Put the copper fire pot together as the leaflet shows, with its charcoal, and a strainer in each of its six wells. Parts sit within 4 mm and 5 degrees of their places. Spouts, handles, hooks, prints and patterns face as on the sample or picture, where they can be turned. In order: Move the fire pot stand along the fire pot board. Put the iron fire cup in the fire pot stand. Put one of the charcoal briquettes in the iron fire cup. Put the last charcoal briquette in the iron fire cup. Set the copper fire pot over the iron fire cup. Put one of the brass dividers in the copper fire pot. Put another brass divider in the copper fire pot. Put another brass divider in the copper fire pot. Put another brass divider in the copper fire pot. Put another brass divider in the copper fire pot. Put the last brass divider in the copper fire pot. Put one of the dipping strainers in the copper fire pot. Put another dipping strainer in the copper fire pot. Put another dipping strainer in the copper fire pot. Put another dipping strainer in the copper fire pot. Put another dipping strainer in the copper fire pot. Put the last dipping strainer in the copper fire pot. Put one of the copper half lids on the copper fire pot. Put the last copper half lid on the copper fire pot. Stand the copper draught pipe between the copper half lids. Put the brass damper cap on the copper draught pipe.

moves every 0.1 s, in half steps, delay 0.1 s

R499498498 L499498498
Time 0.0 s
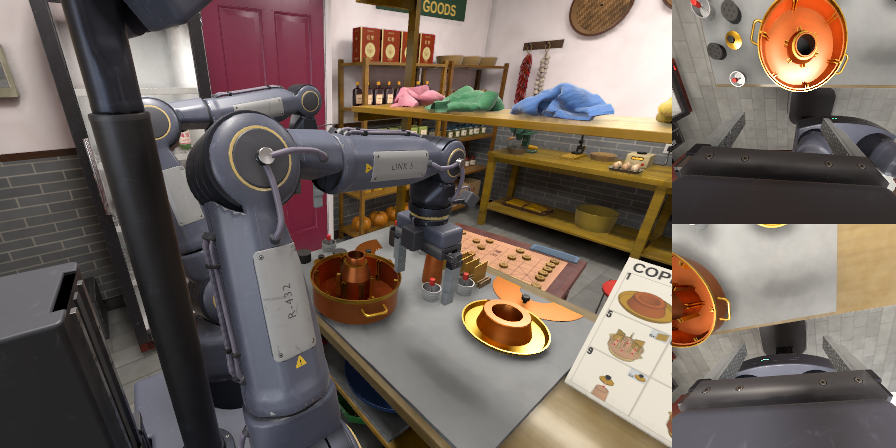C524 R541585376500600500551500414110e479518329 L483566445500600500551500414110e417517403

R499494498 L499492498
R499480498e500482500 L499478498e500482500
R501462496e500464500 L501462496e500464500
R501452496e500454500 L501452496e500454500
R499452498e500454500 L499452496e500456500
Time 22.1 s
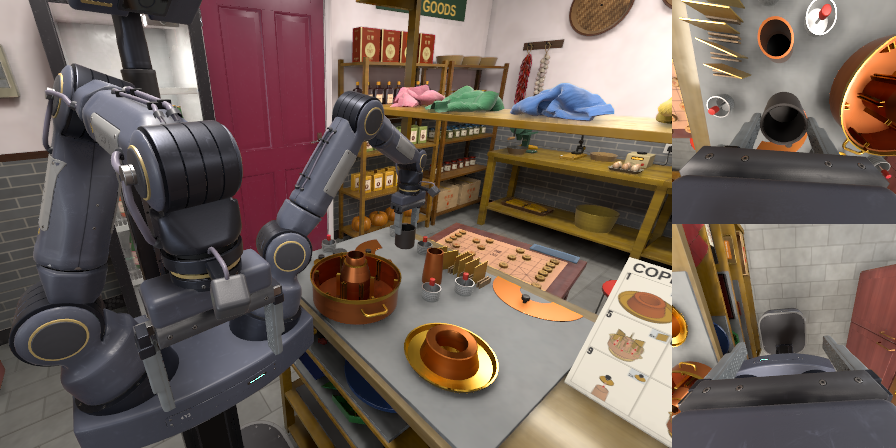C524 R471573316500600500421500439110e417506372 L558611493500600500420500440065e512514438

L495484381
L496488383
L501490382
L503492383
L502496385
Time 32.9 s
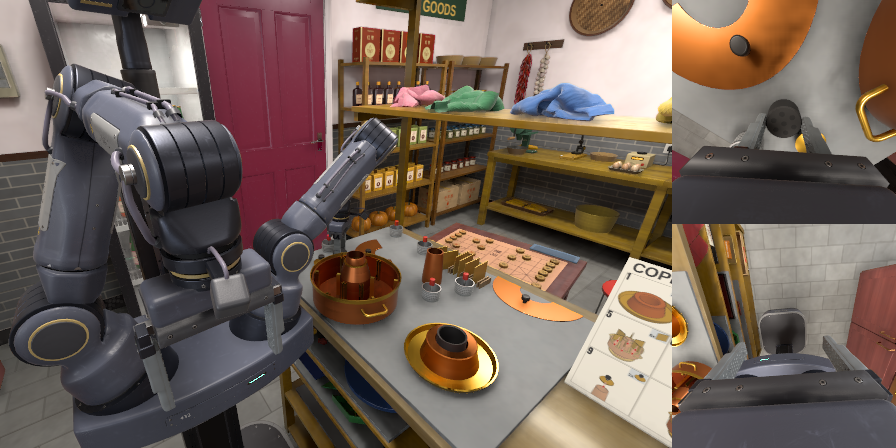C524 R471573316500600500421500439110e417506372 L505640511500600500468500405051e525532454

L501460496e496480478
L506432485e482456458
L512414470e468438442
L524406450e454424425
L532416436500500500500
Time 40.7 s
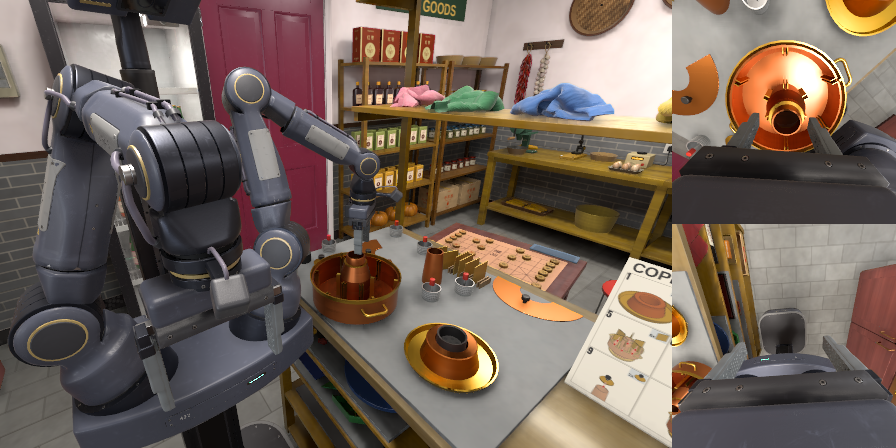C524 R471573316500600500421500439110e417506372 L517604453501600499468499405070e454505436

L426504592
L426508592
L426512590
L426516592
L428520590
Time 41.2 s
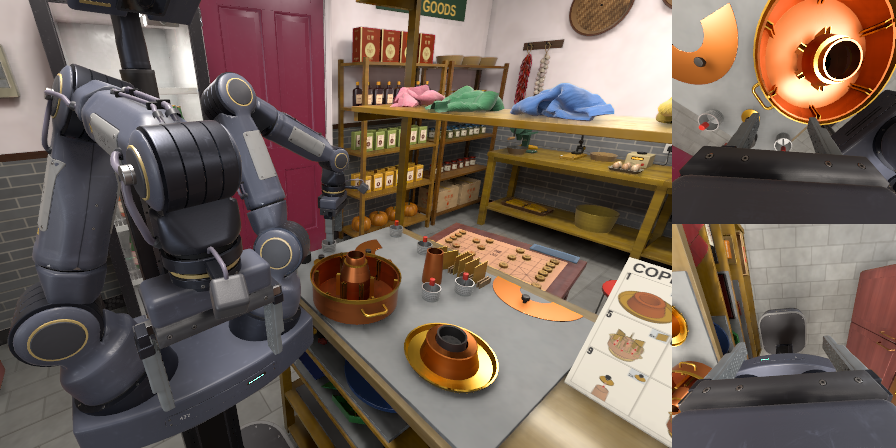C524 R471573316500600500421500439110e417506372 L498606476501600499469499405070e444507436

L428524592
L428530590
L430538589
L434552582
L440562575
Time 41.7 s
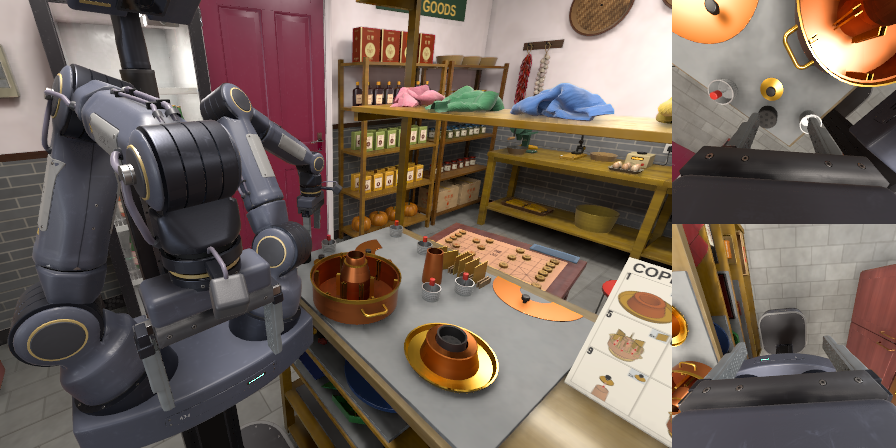C524 R471573316500600500421500439110e417506372 L480615498501600499468499405070e439513446

L455574558
L471578540
L486568521
L495548509
L499528502
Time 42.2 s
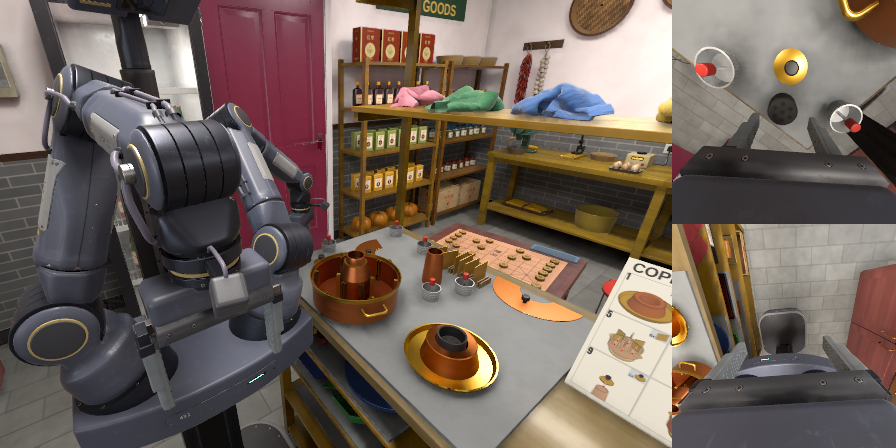C524 R471573316500600500421500439110e417506372 L471633509500600499469499405070e435524461

L500516500
hold
hold
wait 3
L501498498
L501500496
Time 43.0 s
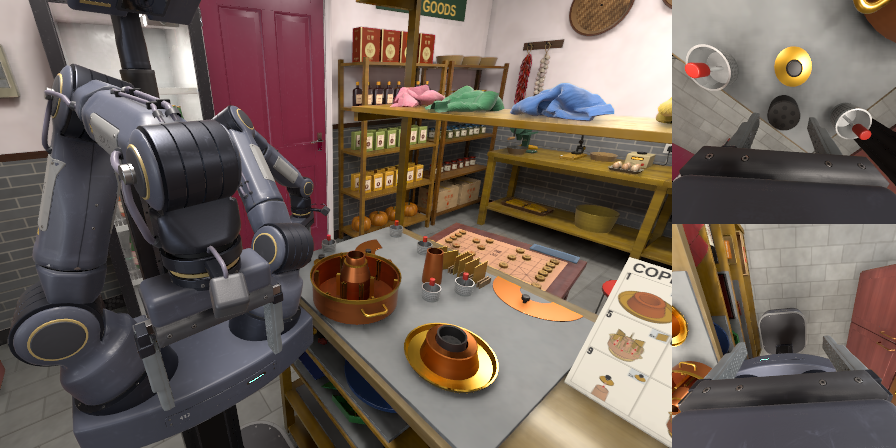C524 R471573316500600500421500439110e417506372 L472636509500600500469500405070e435525463

hold
hold
hold
L500506500
L501516498
L501520498
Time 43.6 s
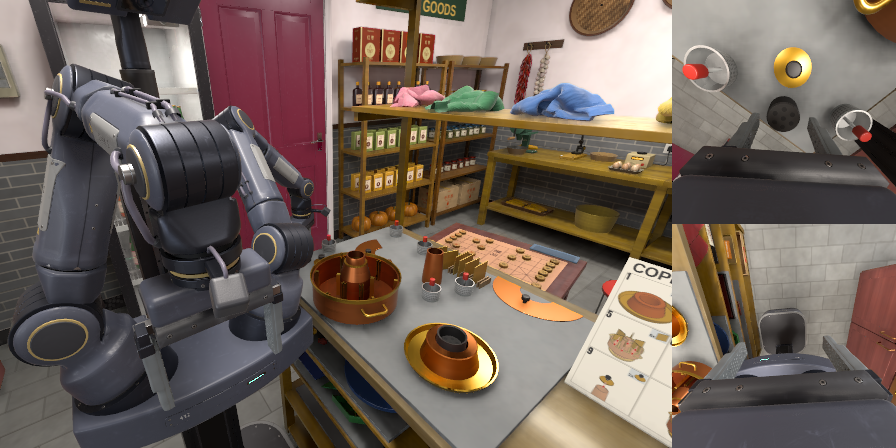C524 R471573316500600500421500439110e417506372 L472637509500600500469500405070e435526464

L501516498
L500508500
hold
hold
L499498498500500500470
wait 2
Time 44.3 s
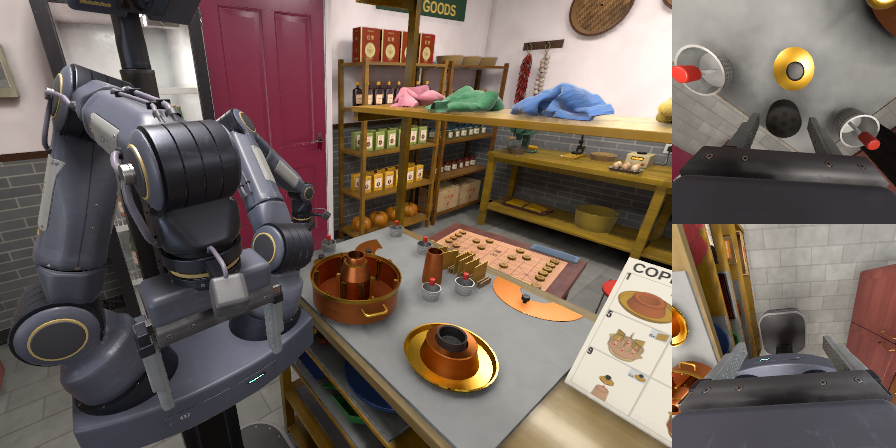C524 R471573316500600500421500439110e417506372 L472640509500600500469500405070e436527466

hold
hold
hold
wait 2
L501482498
L501460496
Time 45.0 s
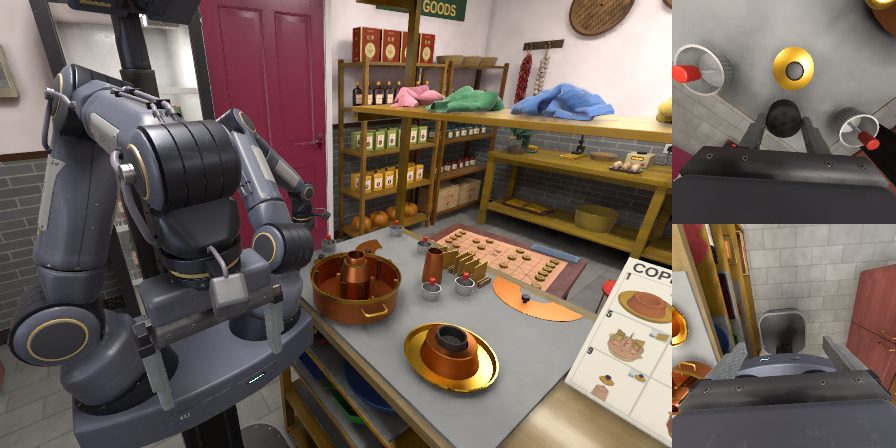C524 R471573316500600500421500439110e417506372 L472640509500600500469500405051e436527466

L505430489
L512410480
L525402467
L538406452e514452431
L547420440e516458434
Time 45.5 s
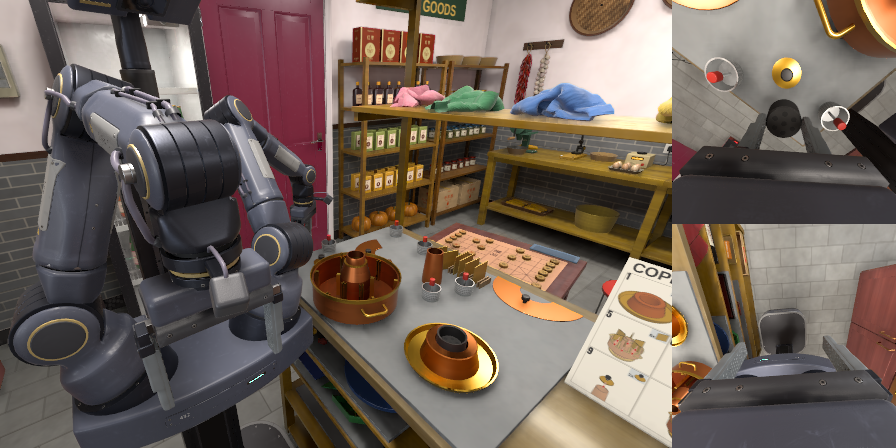C524 R471573316500600500421500439110e417506372 L474625507500600500469500405051e437518454

L552428431
L558440424
L563448420
L568458417
L566466416
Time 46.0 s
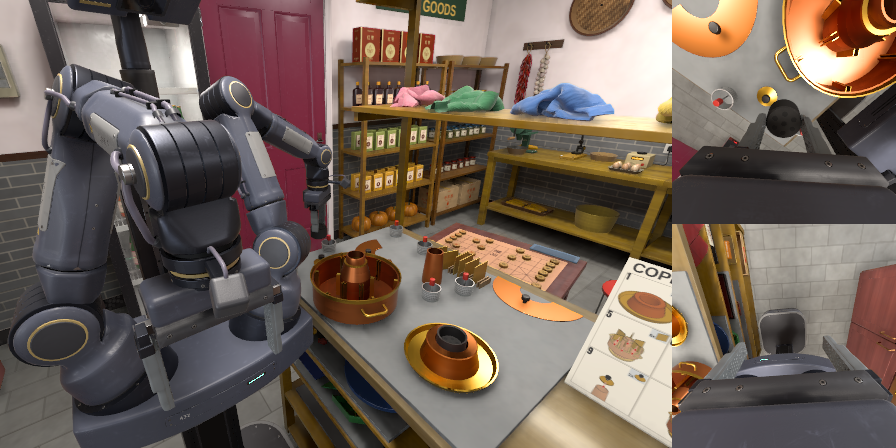C524 R471573316500600500421500439110e417506372 L489605488500600500468500405051e443508438

L568470415
L570474411
L570480411
L571484413
L571488412
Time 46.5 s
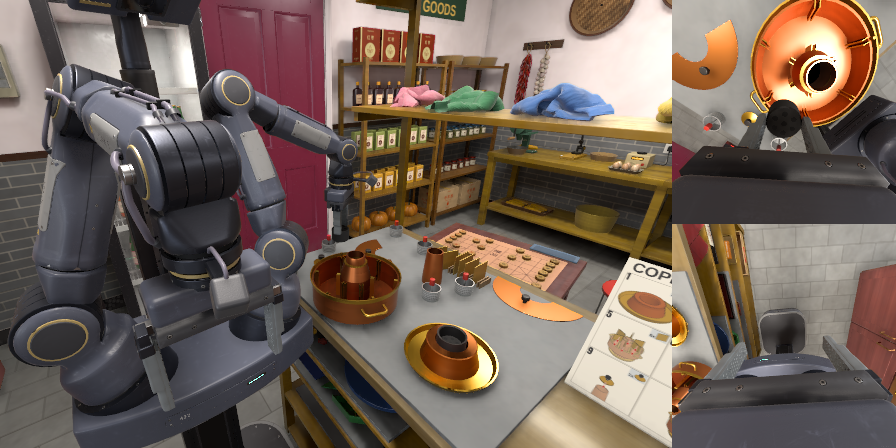C524 R471573316500600500421500439110e417506372 L507598467499600500468500405051e446506432

L571492412
L571496413
L572498410
L571500412
L571502412
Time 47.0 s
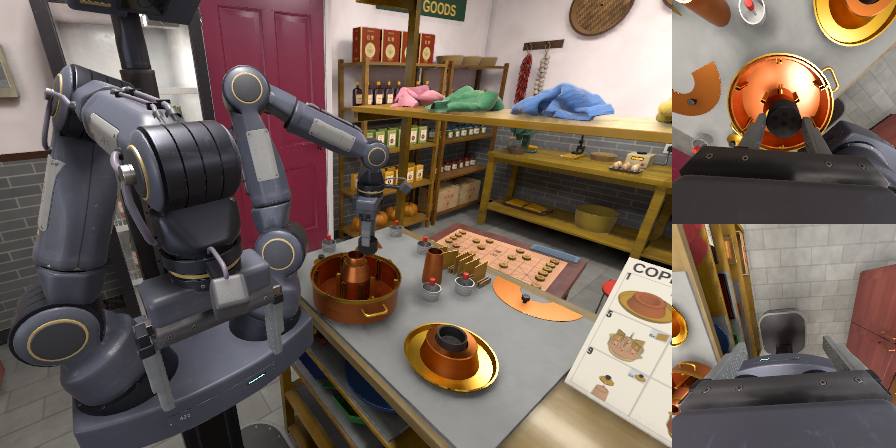C524 R471573316500600500421500439110e417506372 L525597444499600500468500405051e456504433

L573506412
L571508412
L571512412
L570516411
L569520413
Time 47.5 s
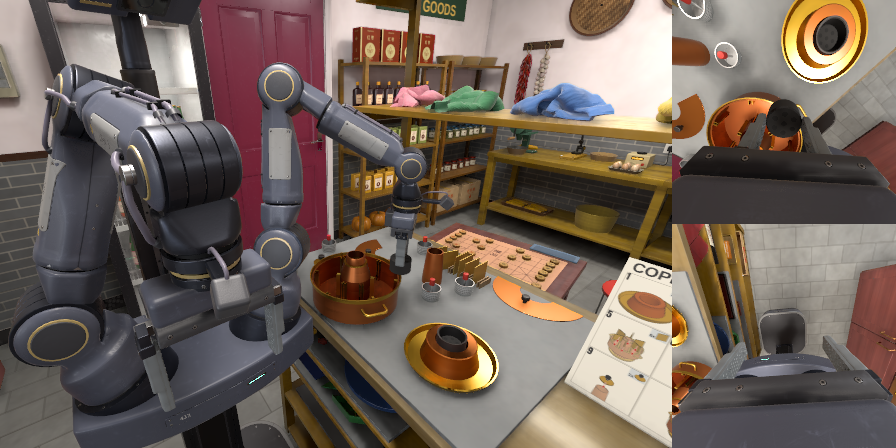C524 R471573316500600500421500439110e417506372 L543599422499600500469500405051e476503435

L566522416
L567530419
L563538422
L554548432501500498500
L539554448
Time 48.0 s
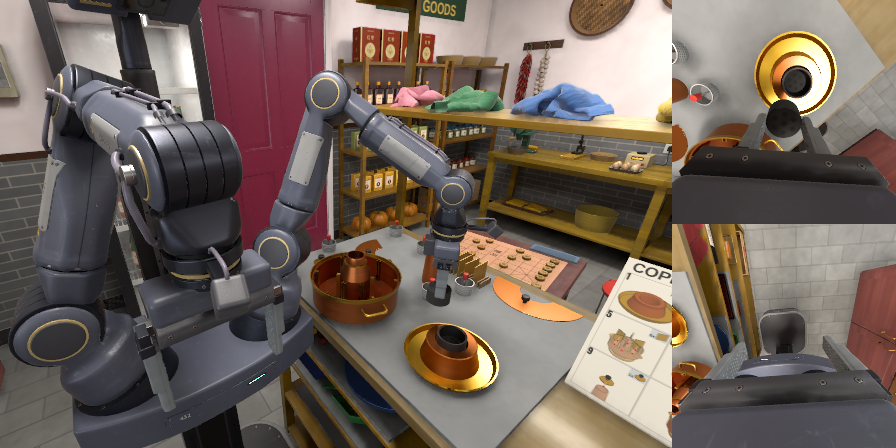C524 R471573316500600500421500439110e417506372 L561607400499600500469500405051e501507430

L522550473
L506538491
L498522499
L496514501
hold
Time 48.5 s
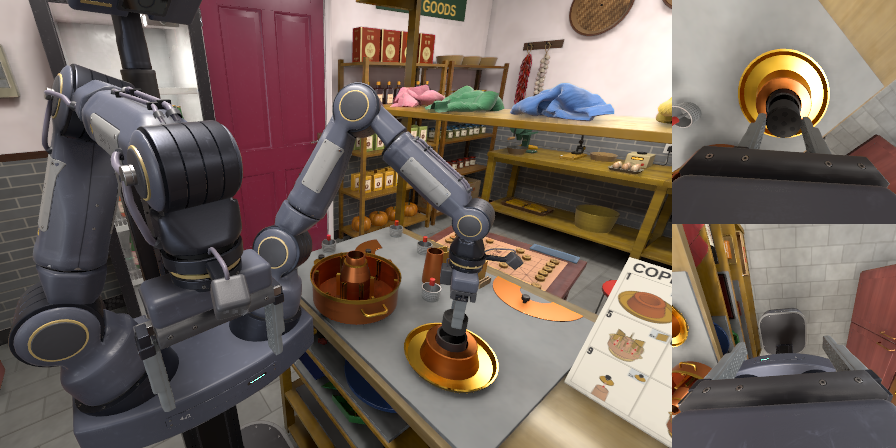C524 R471573316500600500421500439110e417506372 L567618393500600500469500405051e513512425

hold
hold
L498498501
hold
L497498503
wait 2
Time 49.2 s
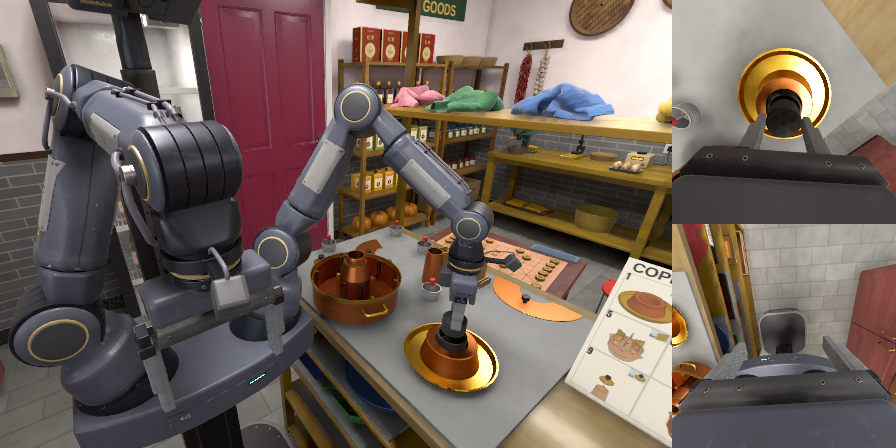C524 R471573316500600500421500439110e417506372 L567619393500600500469500405051e514512425

hold
L498508499
L498518499
L498526499
L498528499
L498530501
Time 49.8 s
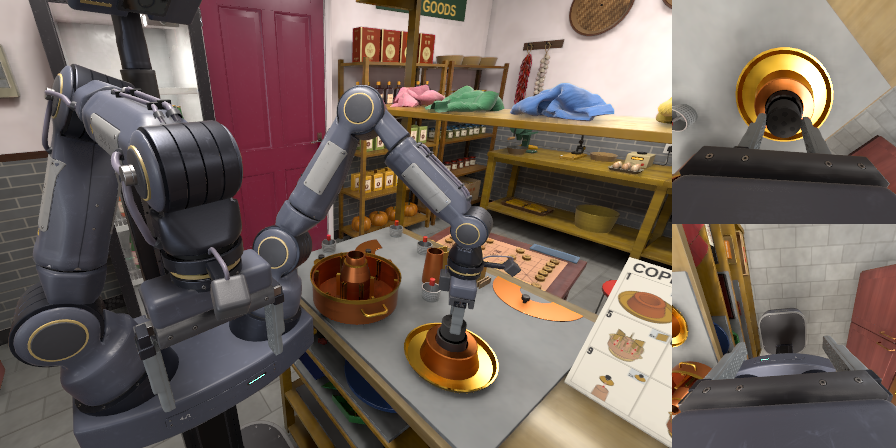C524 R471573316500600500421500439110e417506372 L567622393500600500468500405051e516514425

L498528501
L498518501
L498510499
hold
L496500499
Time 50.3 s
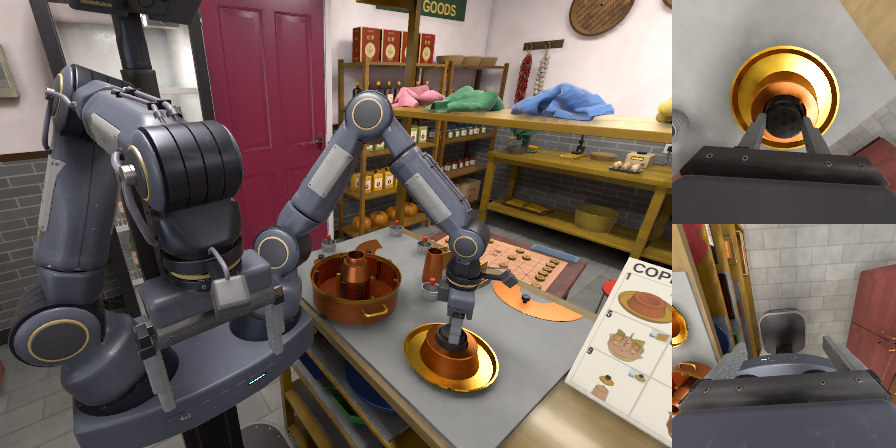C524 R471573316500600500421500439110e417506372 L567629393500600500469500405051e519516423

hold
hold
L498500501500500500515
hold
hold
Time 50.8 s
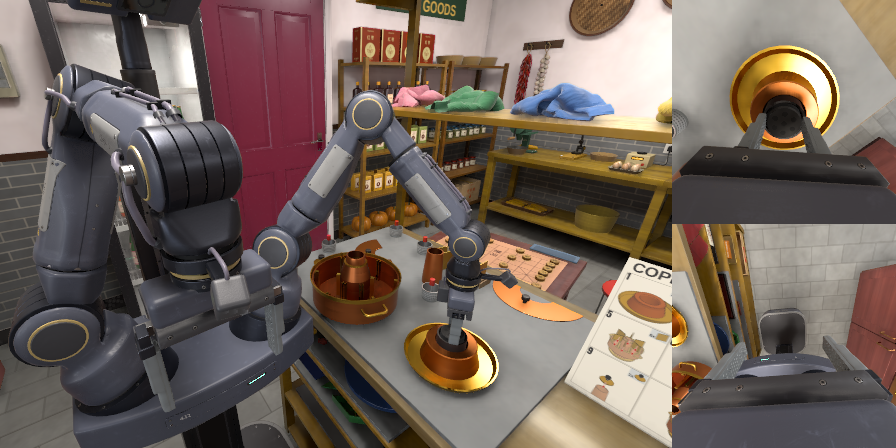C524 R471573316500600500421500439110e417506372 L567629393500600500469500405051e519516423

hold
hold
hold
hold
hold
hold
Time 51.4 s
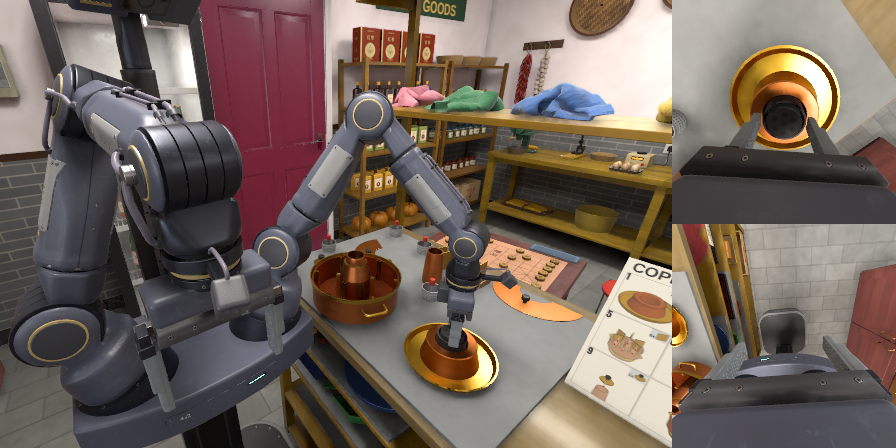C524 R471573316500600500421500439110e417506372 L567629393500600500469500405066e519516423

L496482501
L493462502
L481438516500502500500
L468424535500504500507
L451424553500504500500
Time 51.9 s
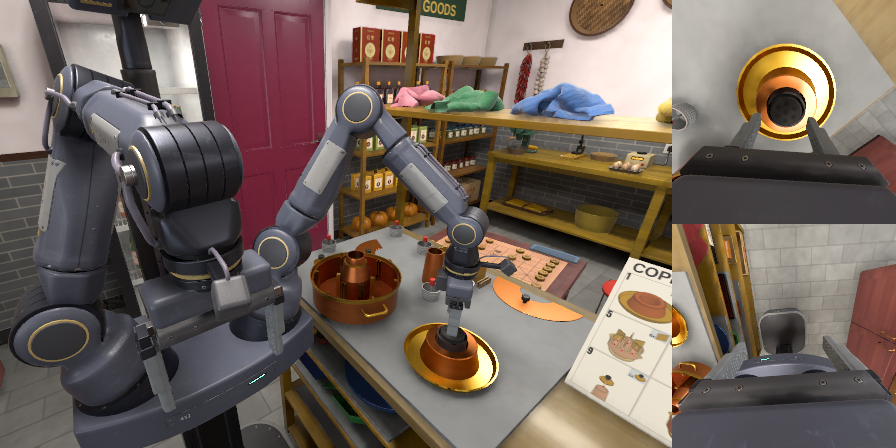C524 R471573316500600500421500439110e417506372 L566622394500600500468500405066e514513425

L439434564500504500500
L433446571500506500500
L430454574500506500500
L428460576500506500500
L425464577499506502500
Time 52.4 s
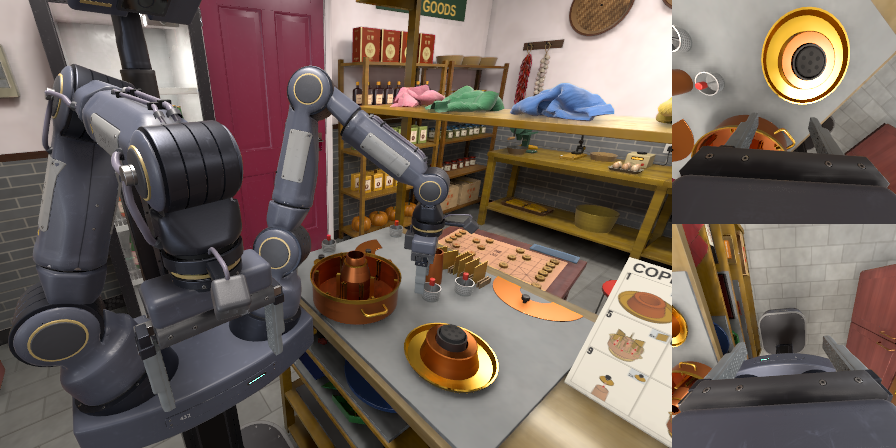C524 R471573316500600500421500439110e417506372 L551607411501600500464500407073e490504433

L425468579501506502500e402492501
L427474580502504501500
L424478581502504501500
L424482581500506500500
L424488581500506500500
